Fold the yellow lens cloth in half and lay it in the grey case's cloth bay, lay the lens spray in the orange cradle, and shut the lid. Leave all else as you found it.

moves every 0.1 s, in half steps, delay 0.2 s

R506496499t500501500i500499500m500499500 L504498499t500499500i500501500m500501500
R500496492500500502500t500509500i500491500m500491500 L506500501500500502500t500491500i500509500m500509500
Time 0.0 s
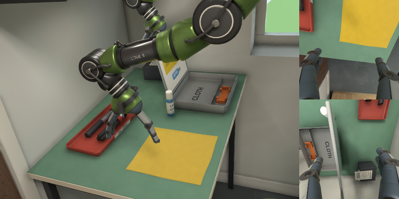C529 R498611556500600500407500536126t500425646i512574647m488574647e556524530 L472630434500600500593500464126t500575645i512426647m488426647e533543415

R492498481501500504500t500512500i500488500m500488500 L509504502501500504500t500488500i500512500m500512500
R479500459504500507500t500511500i500489500m500489500 L515512505504500507500t500489500i500511500m500511500
R464502438505500513500t500510499i500490499m500490499 L524520507506500511500t500489500i500511500m500511500
R453502412508500519500t500511500i500489500m500489500 L535528509507502515500t500489500i500511500m500511500
R444502389509500525500t500511500i500489500m500489500 L543532511510502518500t500489500i500511500m500511500
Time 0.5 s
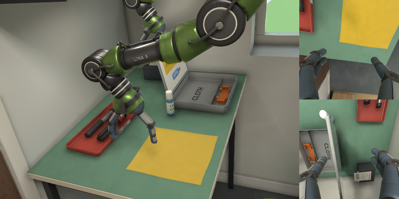C529 R495611553498600501407498536107t500437646i512561647m488561647e556525529 L473631435498600501593503464107t500563646i512438647m488438647e535545415

R448504372510500529500t500512500i500488500m500488500 L550532514511502522500t500489500i500511500m500511500
R459506364511500530500t500511500i500489500m500489500 L554530513514502526500t500489500i500511500m500511500
R481510361511502532500t500500499i500489500m500489500 L560524514514502526500t500489500i500511500m500511500
R507514361511504534500t500504500i500497500m500497500 L564516513516500525500t500498500i500502500m500502500
R540520369511506532500t500513499i500491499m500491499 L566508513516500525500t500489498i500509499m500509499
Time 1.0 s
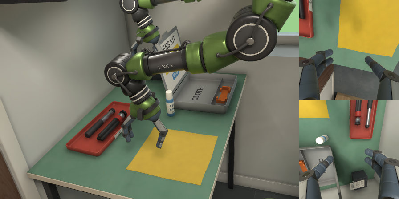C529 R484612531481598508409479535074t500454646i512545647m488545647e561534516 L481637438484598508592518464075t500546646i512455647m488455647e550553411

R568524377509508531500t500505500i500497500m500497500 L565500509516500525500t500498500i500501500m500501500
R591530389506512527500t500505500 L565494507515500523500t500488498i500509499m500509499
R605534398505516523500 L565488507515500523500t500501500i500501500m500501500
R615538406502518520500 L562480505513500522500t500501500
R619542413500520518500 L562474503513500522500
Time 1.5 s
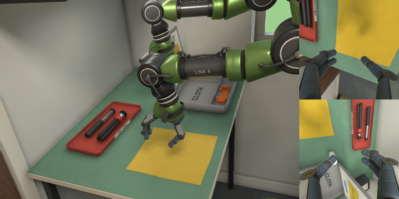C529 R493617506462591517417459537061t500460645i512538647m488538647e583551502 L493638440468593518587536467056t500536645i512463646m488463646e572560404

R624546420499524516500 L556470502512500520500
R627546426499526516500 L551470501512500518500
R623544435499526515500 L541474501511502514500
R615540443497524513500 L531480500508502510500
R593534456496520511500 L518488500
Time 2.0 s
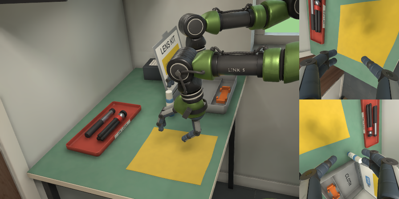C529 R516625489455586524429449549060t500461645i512538647m488538647e611560499 L504633440456586526581551471059t500539645i512463646m488463646e590561396

R571526469497514507500
R545516482499508504500
R525508491
hold
hold
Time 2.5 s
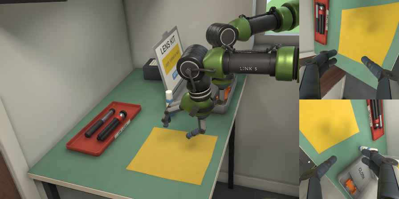C529 R531631481453583529439445557060t500461645i512538647m488538647e627562502 L507631440453583529579554472059t500539645i512462646m488462646e596561393

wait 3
L504498499
R504498499
hold
hold
R502498500
hold
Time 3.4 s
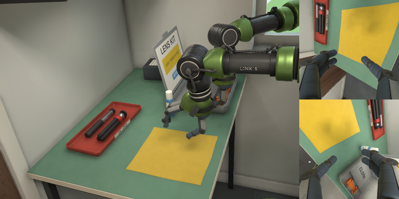C529 R532631481453583529439445557060t500461645i512538647m488538647e629562502 L507631440453583529579554472059t500539645i512462646m488462646e596561393

hold
B501500501
B510497510
L502498500 B523493523
L498500502 B535490534
B538489536
B532490531
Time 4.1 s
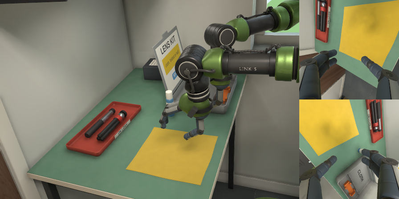C529 R527630480451583527437445554060t500461645i512538647m488538647e623562505 L504630438451583527580555475059t500539645i512462646m488462646e594561395

B519494519
hold
hold
hold
hold
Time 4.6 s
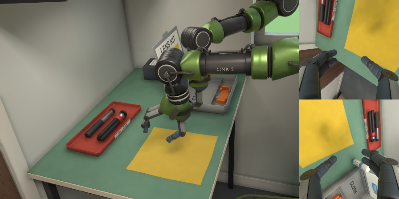C529 R512631481450584523432446550060t500461645i512538647m488538647e607562513 L492631438451584523582554481059t500539645i512462646m488462646e588561401

hold
hold
hold
hold
hold
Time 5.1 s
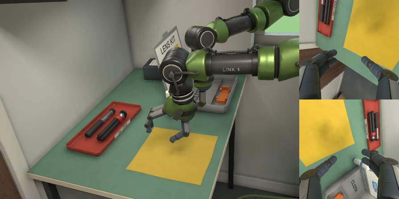C529 R514631480450583523432445550060t500461645i512538647m488538647e607562512 L493631437450584523582554481059t500539645i512462646m488462646e588561400

hold
hold
hold
hold
R500510500497500495500 L500510500497500497500
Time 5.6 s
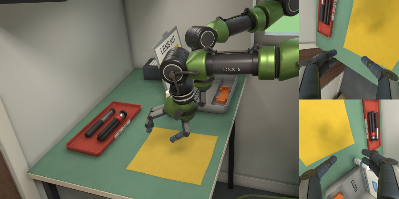C529 R514631480449583523433445549060t500461645i512538647m488538647e607562513 L494631437450583523582554481059t500539645i512462646m488462646e588561400

R500522498496500489500 L502522498496500489500
R499546496492500479500 L501546496492498479500
R494570493487500470500 L498568492487498468500
R490592492481498459500 L492592491481498459500
R488606492477498452500 L490604492479498451500
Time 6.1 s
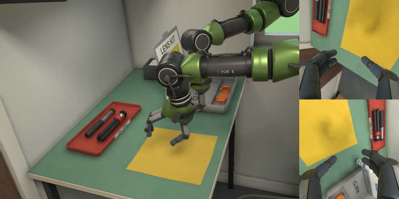C529 R514635480455587521429451551060t500461645i512538647m488538647e605562511 L494636436456587521585548480059t500539645i512462646m488462646e585561401

R489604494477500450500 L490604492477498452500
R491594496479500451500 L494592493480498453500
R495572497481500459500 L499572496481500459500
R502554500484500464500 L502554498484500464500
R504536501488500474500 L504536499488500474500
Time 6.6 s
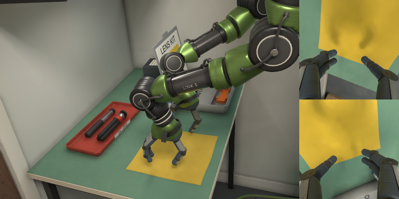C529 R511656478485599507418483555060t500461645i512538647m488538647e583559505 L492656434484599507596517477059t500539645i512462646m488462646e561560409

R504522501492500483500 L504522499492500481500
R504510501496500491500
R504504499
hold
hold
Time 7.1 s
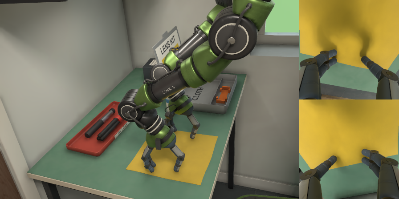C529 R512662478499600500417499556060t500461645i512538647m488538647e564552502 L492662434500600500597500476059t500539645i512462646m488462646e541554416

hold
hold
R500500502 L500502502
R503506503 L500506502
R503510503 L502510502
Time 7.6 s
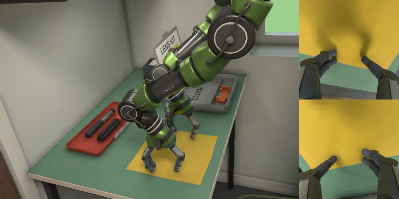C529 R512662477500600500417500556060t500461645i512538647m488538647e563552502 L493662434500600500597500476059t500539645i512462646m488462646e540553416

R503514503 L502512502
R504514501 L502514502
Lm500498501
R504510501 L504510501i500498501
Lt500500501
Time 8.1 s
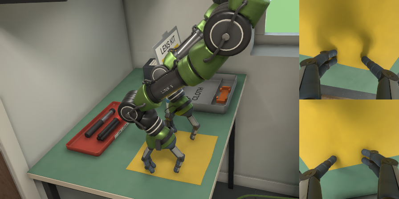C529 R512663478499600500417499556060t500461645i512538646m488538646e560550501 L492663434499600500597501476059t500539645i512463646m488463646e538552417

R504508501 Lm500497501
L504508501
Li500497501
Lm500496502
Rt500501501
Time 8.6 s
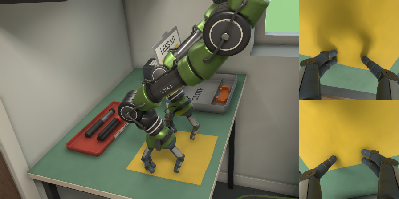C529 R512663478499600500417499556060t500460645i512538646m488538646e560550501 L492663434500600500597500476059t500539645i512463646m488463646e537552418

Li500496501
Lm500495501
R504508501
Rt500505500i500496500m500496500 Lt500496500i500503501m500502501
Rt500512500i500488500m500488500 Lt500488500i500512500m500511500
Lm500512500
R504508501t500500499i500488500m500500501 Lt500501500i500512500m500512500
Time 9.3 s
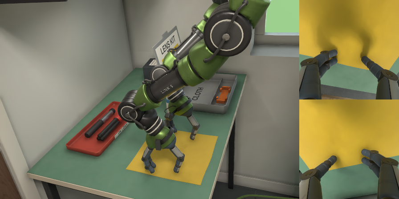C529 R512663478500600500417500556060t500461646i512538646m488538646e560550501 L492663434499600500597501476058t500539646i512464647m488464647e538552417

Rt500498499i500488500m500502500 Lt500494499i500505499m500505499
Rt500502500i500498500m500499500 Lt500483496i500511497m500512497
Rt500512498i500493498m500493499 Lt500473492i500517495m500518495
Rt500523495i500487496m500486497 Lt500473492i500519495m500520495
Rt500529492i500480495m500480496 Lt500480493i500516496m500521495
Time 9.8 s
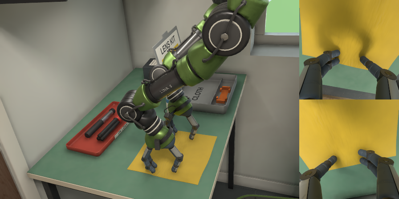C529 R511663478499600500417499556053t500462645i512530647m488533646e560550501 L492663435499600500597501476042t500531645i512473646m488470646e537552418

Rt500523493i500483496m500479496 Lt500489497i500512497m500518496
Rt500515496i500487497m500477496 Lt500492498i500509498m500514497
Rt500509498i500490498m500480496 Lt500494500i500508499m500510499
Rt500507499i500491498m500484496 Lt500496501i500505500m500506500
Rt500506499i500492499m500488498 Lt500500502i500502501m500504501
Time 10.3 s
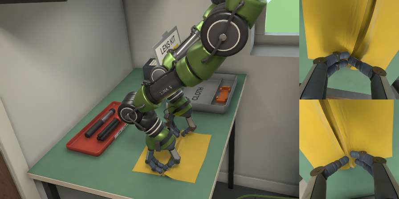C529 R511664478499600501417499556004t500492638i512509641m488517643e560550501 L492665435500600500597500476000t500505637i512493641m488492641e537552418

Rt500503501i500494500m500494500 Lt500502503i500501501m500502501
Rt500499502i500497501m500500502 Lt500504503i500500501m500501501
R502496500t500500502i500497500m500499501 L506500499t500501501i500501500m500503500
R504494501t500501501i500496500 L505494497t500498500i500502500
R504490501 L505492497m500504500
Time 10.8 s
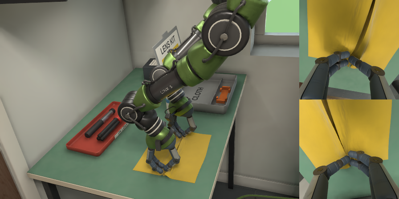C529 R512664478500600500417500556000t500494640i512506643m488507643e560550501 L492664435500600500597500476000t500508641i512493643m488492644e537552418

R504490501t500502500m500498500 L504490499i500502500
Ri500495499m500497500 Lt500498499i500503499m500504499
R502494500 L502492502t500497500
R502490500503500503500t500503499i500495498 L500490500501500504500i500503500m500503499
R502482500506500507500t500504499i500495498m500497499 L502484500502500508500m500503499
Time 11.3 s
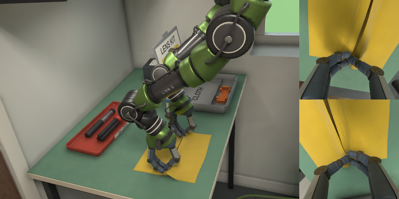C529 R512663478500600500417500556000t500493641i512506645m488507644e563552502 L493663434500600500597500476000t500506641i512495643m488495644e540553417

R504472499509500512500 L504472499503500514500t500497499i500503500m500504499
R506462499510500516500 L506462499506500519500t500496499i500504499m500504499
R506460499510500518500i500494498m500497499 L506458499507500521500m500504499
R504462499510500516500 L506462499505500522500t500506503i500497502m500496502
R502474500509500512500t500504498 L504474499t500502503i500500502m500500502
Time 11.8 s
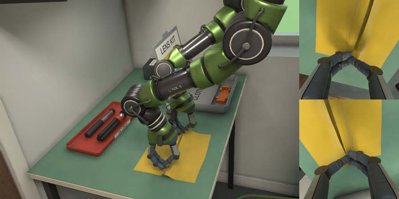C529 R512658478493600505417492556000t500494642i512506645m488506644e571555503 L493658434493600502597508476000t500505642i512496644m488496644e548557414

Rt500505498m500496499 L502486502
R500494502i500494497 Lt500498501
Lt500498499i500502499
R502498500i500493497 Lt500493497i500506498m500505498
Lt500490495i500509496m500509496
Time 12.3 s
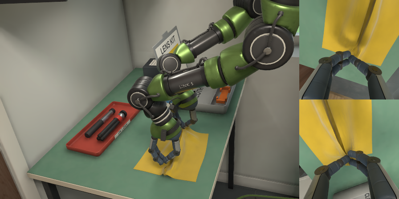C529 R512654478487599509418484555000t500494642i512505646m488506644e579558504 L493654434485599504596515476000t500507645i512495646m488495646e558559411

Lm500508497
R502500502 Lt500498498i500500499m500500499
R500504502498500498500 Lt500513501i500486501m500486501
R500510502495500497500 L502502500t500520502i500480501m500480501
R500514502494500493500 L504508501501500496500t500518502i500480501m500480501
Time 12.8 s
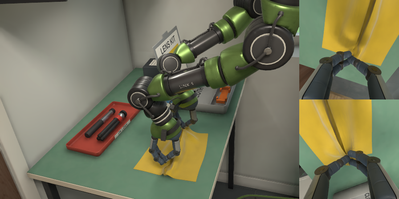C529 R512654478487599509418484555000t500493642i512505646m488506644e579558504 L493654434485599504596515476000t500505644i512497646m488496646e558559411

R500518500492500491500 L506516501500500492500t500515501i500484501m500484501
R500520500492500491500 L506522501499500488500m500491500
R500516500 L506526501497500486500i500495500
R502512502495500495500 L504526501497500484500
R502506502 L504520501497500486500
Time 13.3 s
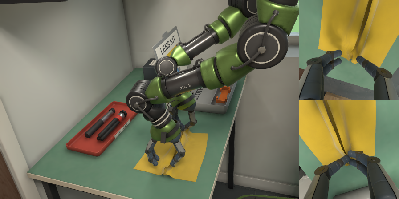C529 R512657478491600505417490555000t500493642i512505646m488506644e575557503 L494657434490599504596511476037t500528646i512473647m488473647e555559412

L502514502498500488500
hold
hold
hold
hold
